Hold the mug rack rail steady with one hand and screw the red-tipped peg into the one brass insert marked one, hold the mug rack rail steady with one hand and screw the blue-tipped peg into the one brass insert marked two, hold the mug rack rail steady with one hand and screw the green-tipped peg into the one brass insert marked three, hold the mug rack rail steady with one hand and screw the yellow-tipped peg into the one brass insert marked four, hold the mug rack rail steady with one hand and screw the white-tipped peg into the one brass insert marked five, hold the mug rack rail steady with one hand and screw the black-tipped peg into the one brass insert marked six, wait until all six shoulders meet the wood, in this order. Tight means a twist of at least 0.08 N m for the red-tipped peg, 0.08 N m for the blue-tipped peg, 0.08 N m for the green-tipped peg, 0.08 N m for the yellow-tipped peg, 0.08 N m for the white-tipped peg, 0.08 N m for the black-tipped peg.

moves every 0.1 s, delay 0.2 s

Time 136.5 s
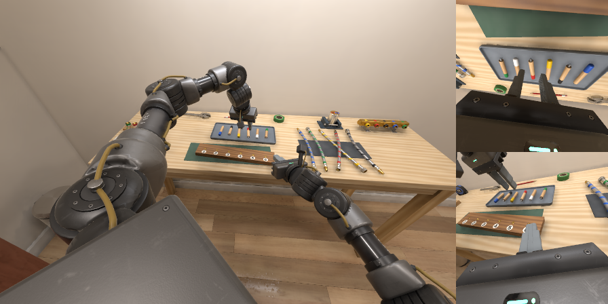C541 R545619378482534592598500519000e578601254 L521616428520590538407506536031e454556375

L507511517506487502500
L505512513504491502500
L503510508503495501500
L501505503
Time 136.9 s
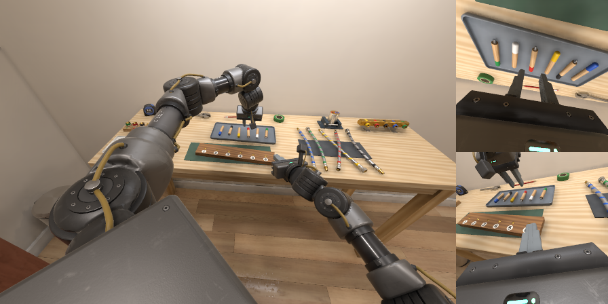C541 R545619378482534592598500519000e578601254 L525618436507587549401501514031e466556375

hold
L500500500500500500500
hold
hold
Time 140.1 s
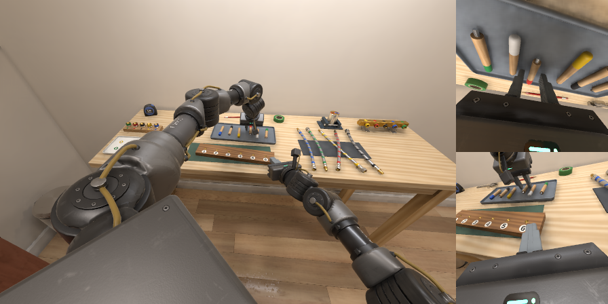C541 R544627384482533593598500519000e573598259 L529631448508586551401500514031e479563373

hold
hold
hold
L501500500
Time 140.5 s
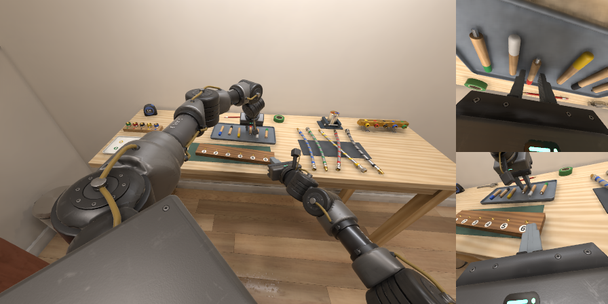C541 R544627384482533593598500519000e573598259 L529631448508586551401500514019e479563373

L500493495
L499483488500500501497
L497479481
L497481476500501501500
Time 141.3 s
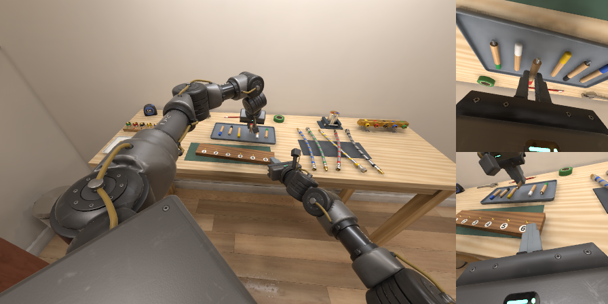C541 R544627384482533593598500519000e573598259 L528622439507585552403495523013e470559375

L500501501503545527500
L500500501503545527500
L501500501503546527500
L501501500503546527500e503488500
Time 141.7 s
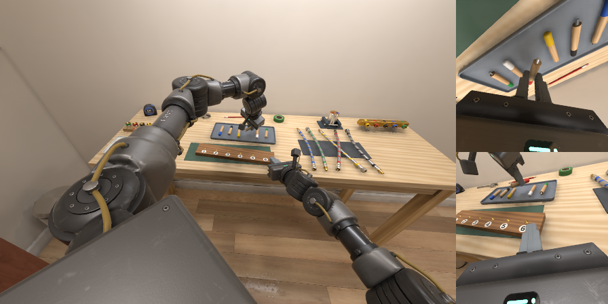C541 R544627384482533593598500519000e573598259 L528623438507586551444461573013e470554374

L500501500503545527500
L500500501504545527500
L500501501504546528500
L501501500503546527500
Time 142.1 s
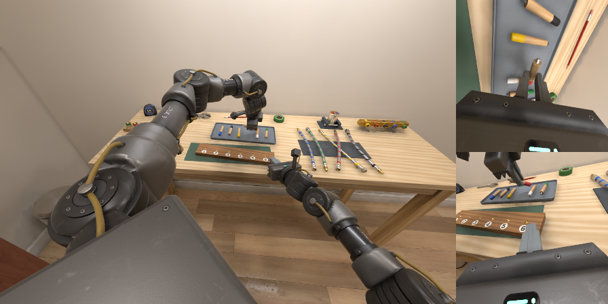C541 R544627384482533593598500519000e573598259 L528623438507586551519449584013e471550374

L501501500503545527500
L500500501504545527500e505486498
L500500501504546527500e504490499
L500500501503544526500
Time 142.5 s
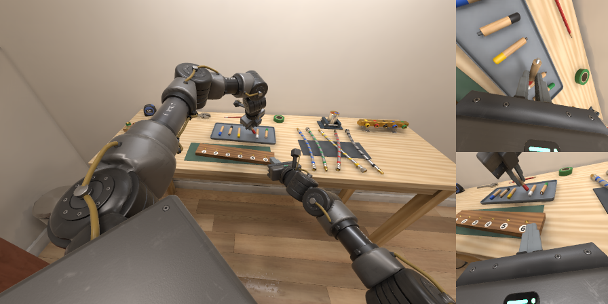C541 R544627384482533593598500519000e573598259 L528623438507586551583466545013e473546374

L500504501502530518500
L501506501501513508500
L501509503e502508501
L501510507e502512501
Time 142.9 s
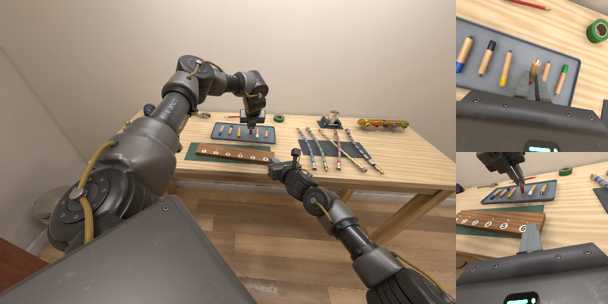C541 R544627384482533593598500519000e573598259 L528622438507586551600496492013e474542373

L501511510e505514501
L501513511e506514500
L501514510
L501515508
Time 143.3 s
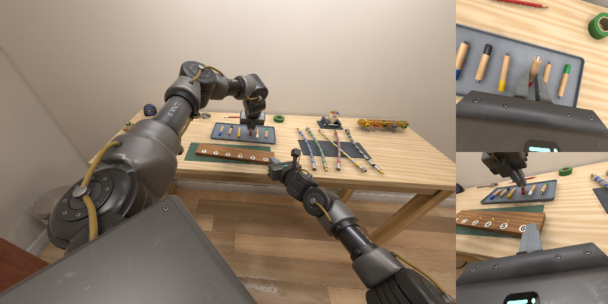C541 R544627384482533593598500519000e573598259 L529626441507585552599500486014e475547373

L501512506
L500509504500500501517
L500505502
L500503502500500500500
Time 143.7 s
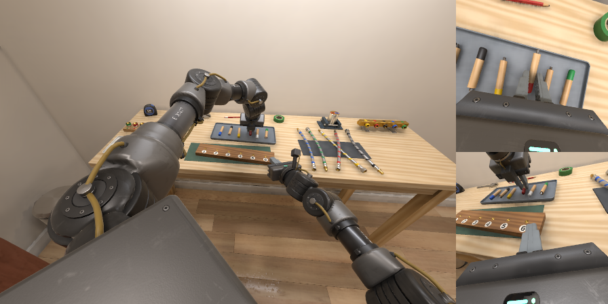C541 R544627384482533593598500519000e573598259 L529630444507586551599500486014e478551373

hold
L500501501
L500501500501500500500
L500500500504500499500
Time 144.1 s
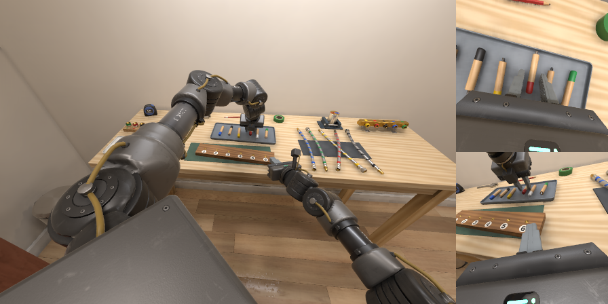C541 R544627384482533593598500519000e573598259 L529631444507586551599500486031e479552373

L500499499508500499500
L500498498511500499500
L500498498513500498500
L500498498513500498500
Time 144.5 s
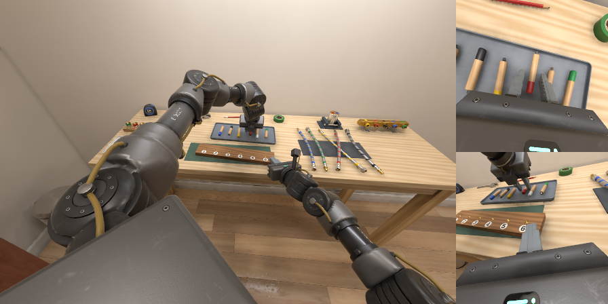C541 R544627384482533593598500519000e573598259 L529631444508582556599500486031e476551374

L500499498511500499500
L501500499507500499500
L501501500503500499500
hold
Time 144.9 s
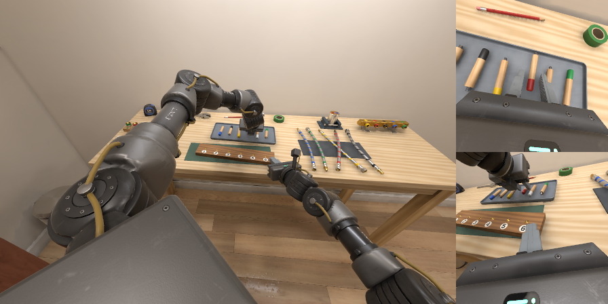C541 R544627384482533593598500519000e573598259 L529630443510571570599500486031e470552374

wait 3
L500501501
L500502502
hold
hold
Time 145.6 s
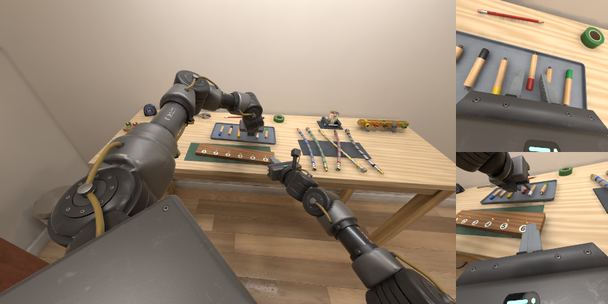C541 R544627384482533593598500519000e573598259 L529630443510568572599500486031e470552375

hold
L501502500501500500500
L501503501
L501505501
L501504501
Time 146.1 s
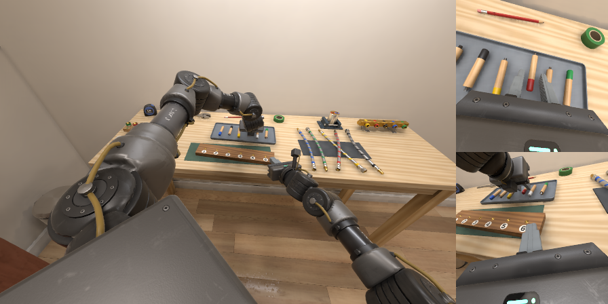C541 R544627384482533593598500519000e573598259 L529630443510568572599500486031e470553375

L501503501
hold
hold
L500501500500500501469
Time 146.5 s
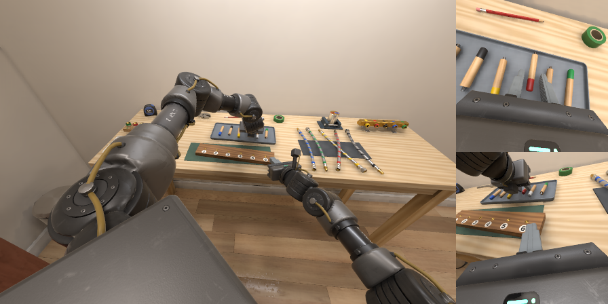C541 R544627384482533593598500519000e573598259 L529631443510568573599500486031e470553374

hold
hold
hold
hold
hold
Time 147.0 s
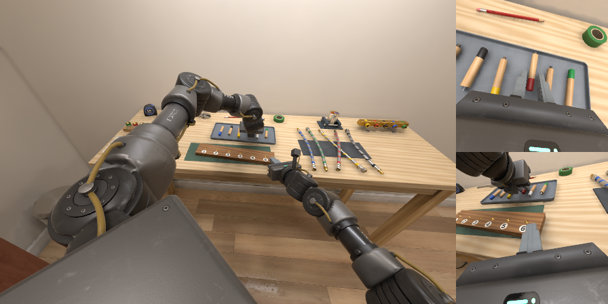C541 R544627384482533593598500519000e573598259 L529632443510568573599501486014e470553374

L501499501
L501493501
L501487501
L500484500
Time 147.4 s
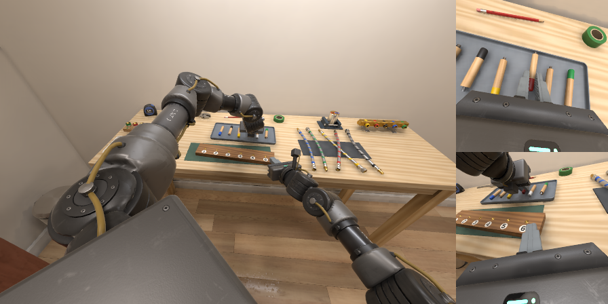C541 R544627384482533593598500519000e573598259 L529631443510568573599501486013e471553374

L500484500
L499491501
L500498501
hold
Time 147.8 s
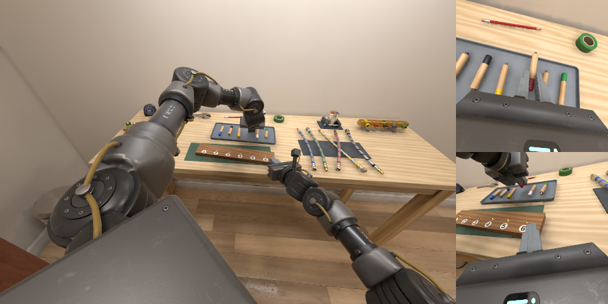C541 R544627384482533593598500519000e573598259 L529624443510568573599501486013e469550374

hold
L500498500499499497500
L499495499498498495500
L496492498496496491500
L493490496495494487500
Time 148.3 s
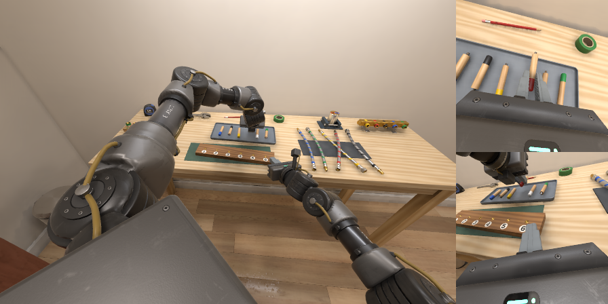C541 R544627384482533593598500519000e573598259 L529624443510568573599499487013e468549374

L490489494493492485500
L489490493493492485500e473495499
L487491492492492485500
L486493491492491485500
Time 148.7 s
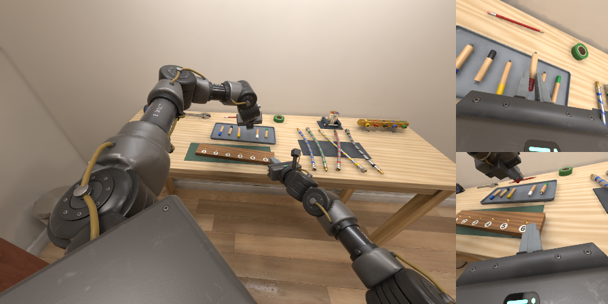C541 R544627384482533593598500519000e573598259 L526619441516571569598482496013e460548375

L485494491492491485500
L485495490491491485500
L485496490490491486500
L486496490490492486500
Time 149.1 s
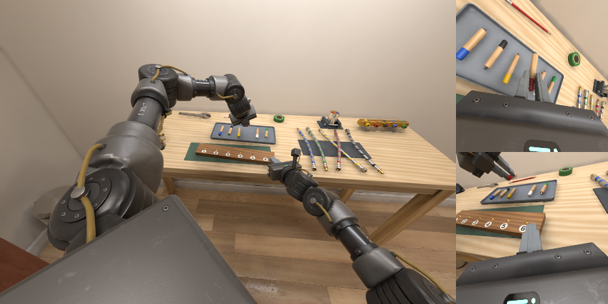C541 R544627384482533593598500519000e573598259 L520615437524574563591461511013e447547374

L485497491491492486500
L484497490490491486500
L485498490489491487500
L485498490489491488500
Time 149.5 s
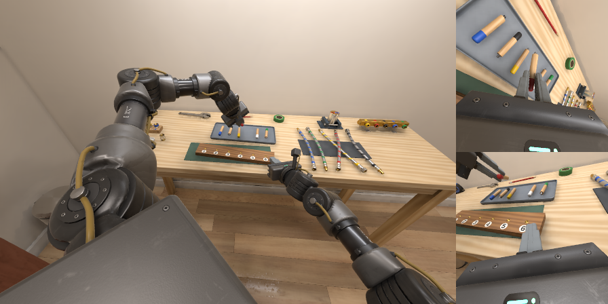C541 R544627384482533593598500519000e573598259 L513613433532576556579446529013e434549372

L485498490489491488500
L484498490489490488500
L484499490488491488500
L485499490488491488500
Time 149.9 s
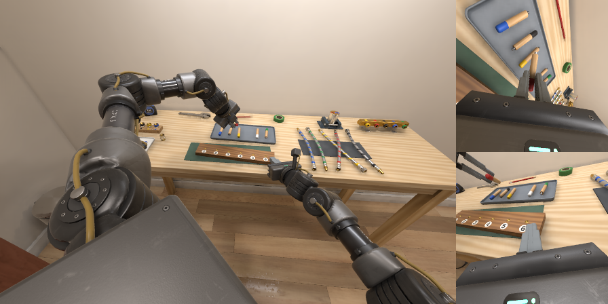C541 R544627384482533593598500519000e573598259 L506612428540578548562438548013e424551369

L485499490488491489500
L484499489487491490500
L484499489486491490500
L485499490487490490500
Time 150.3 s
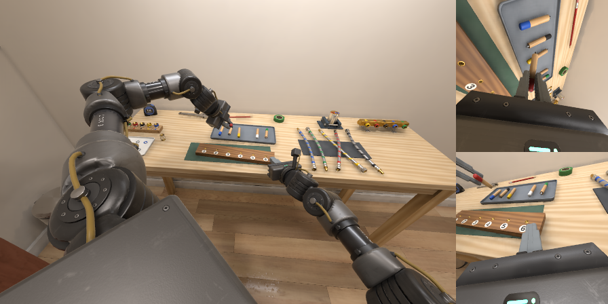C541 R544627384482533593598500519000e573598259 L501611424546578542546439564013e414553364

L484500490487490490500
L484500490486491491500
L484500490485491491500
L484501490485491492500
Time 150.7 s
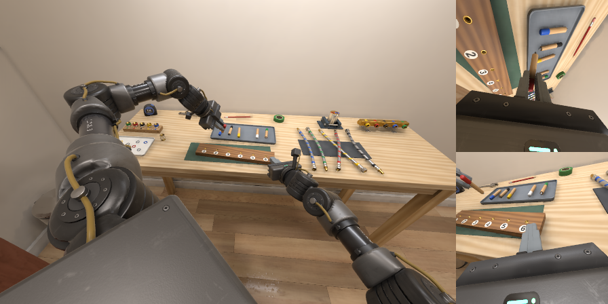C541 R544627384482533593598500519000e573598259 L494610419552578534527448581013e406555360

L484501489486491492500
L484501489486491492500
L484501489485491493500
L484502490484491493500
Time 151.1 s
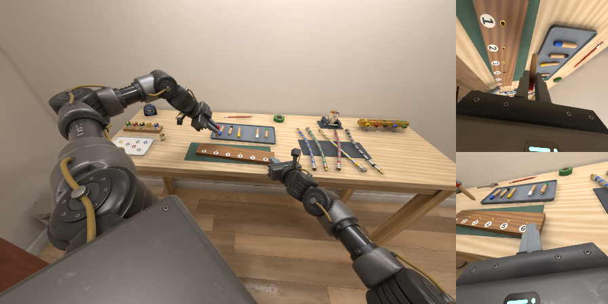C541 R544627384482533593598500519000e573598259 L485610414559577523507466594013e400557355

L485503490485492494500
L484504490487493494500e490509490
L485505491490494496500e490508492
L487507492493496497500
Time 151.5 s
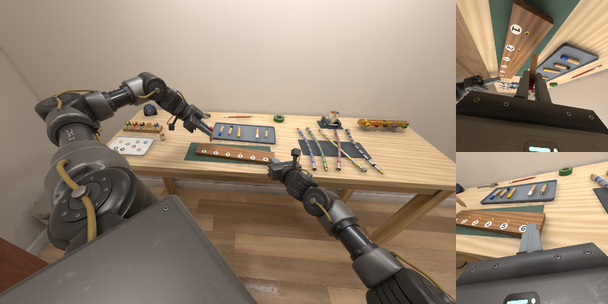C541 R544627384482533593598500519000e573598259 L478611409564575515492488599013e395558351

L491508494496498499500
L495505497
L498503499
hold
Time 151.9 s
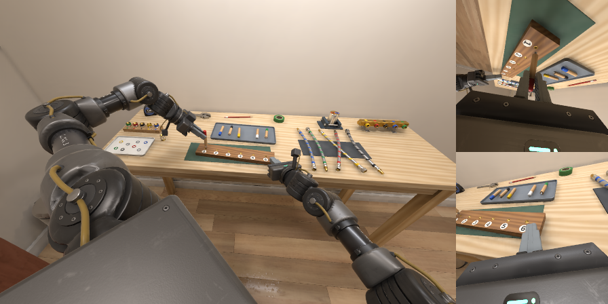C541 R544627384482533593598500519000e573598259 L473613406567574511485500599013e391561347

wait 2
L500501501
L500503501
L500504501499501500500
L500505501
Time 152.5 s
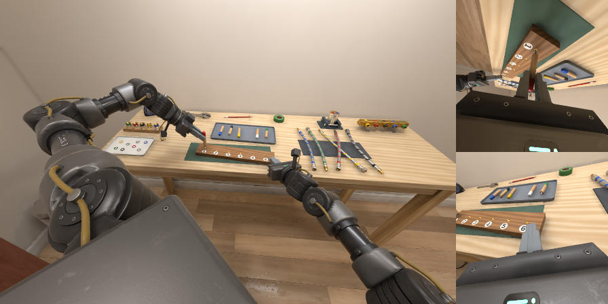C541 R544627384482533593598500519000e573598259 L472614405567574510485500599013e391561346

L501504501500500500500
L501503501500501500500
L500502501500508500500
L500502501500515500500
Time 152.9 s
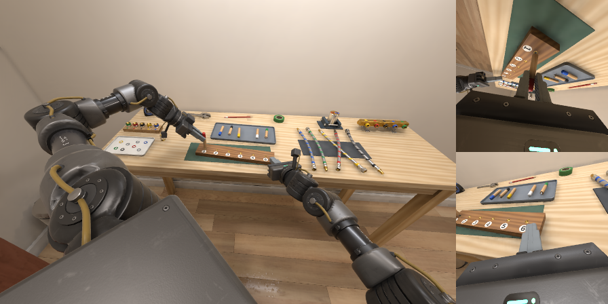C541 R544627384482533593598500519000e573598259 L472615405567574510485500599013e391561347

L500502501500518500500
L500502501500518500500
L501502502500518500500
L501502502500517500500
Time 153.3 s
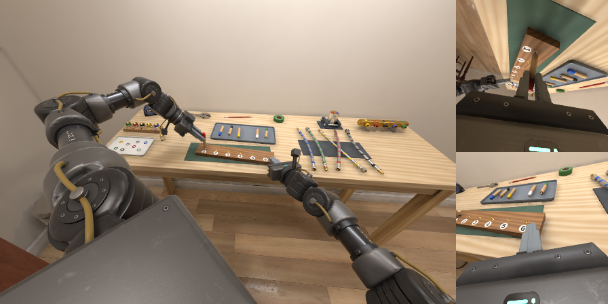C541 R544627384482533593598500519000e573598259 L472615405568574497504500600013e396558352

L501502502500511500500
hold
hold
L500502501
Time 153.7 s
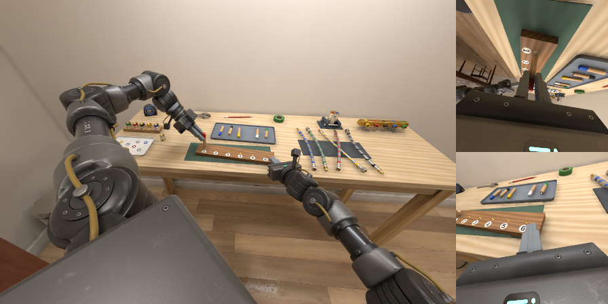C541 R544627384482533593598500519000e573598259 L472615406566573482525501597013e405556359

L500502501500500500514
L500502501500500500510
hold
hold
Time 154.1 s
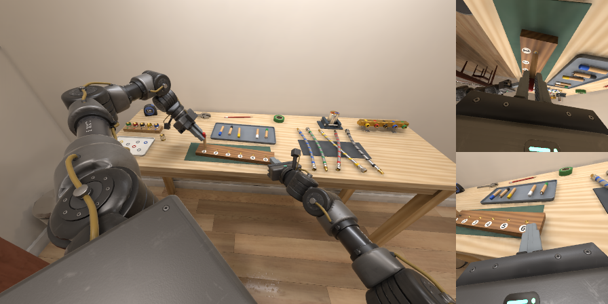C541 R544627384482533593598500519000e573598259 L472615406566573482527500596013e406556359

L501500501500500501500
L501500501501500503500
L501501501501500505500
L501501500502500510500
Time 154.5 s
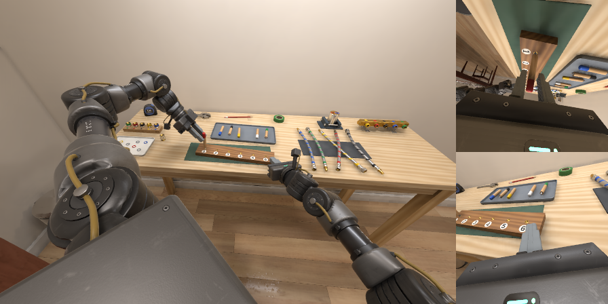C541 R544627384482533593598500519000e573598259 L472616406565573482527500596023e406556359

L502502500503500514500
L502502500504500517500
L501501500505500518500
L501501500505501518500
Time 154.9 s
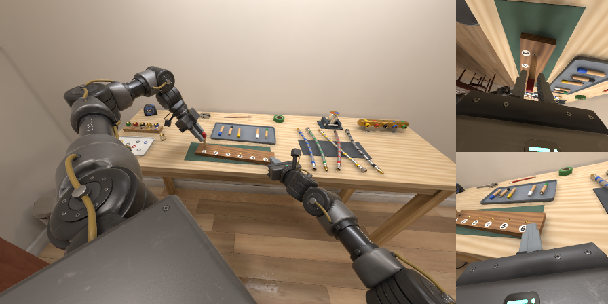C541 R544627384482533593598500519000e573598259 L472616406555582484527500596023e408555361

L502501500504501517500e518486508
L502501501504500518500e518478508
L501499501505500518500e521473508
L499499501505500518500e522474507
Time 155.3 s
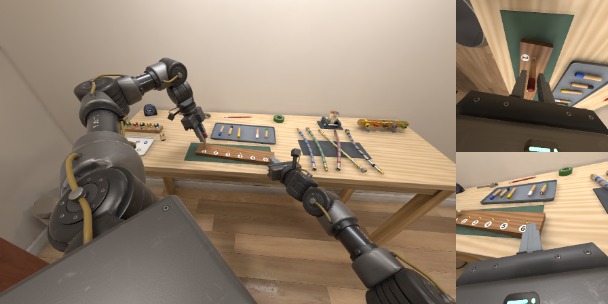C541 R544628384482533593598500519000e573598259 L472617405532594490527501596023e414551364

L499499501504500516500e524475507
L500500501503500512500
L500500501502500508500
L500501500
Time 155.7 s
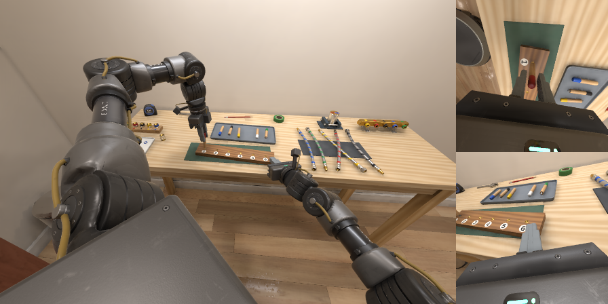C541 R544627384482533593598500519000e573598259 L472616405508600498527500596023e423540367

L501501500500500501500
hold
hold
hold
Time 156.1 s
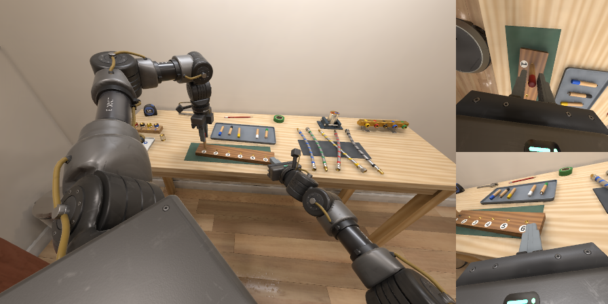C541 R544627384482533593598500519000e573598259 L472616405501600500527500596023e427538368

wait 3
L501500501500477501500e502497500
L500500501500454501500
L500500501500444500500
L500501501500447500486
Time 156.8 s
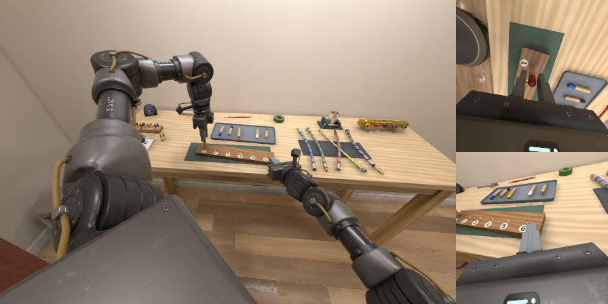C541 R544627384482533593598500519000e573598259 L473616405500600500505500600023e427538368

L500501501499466500500
L500501501499490500500e500496499
L501501501500518500500
L501501501500540500500
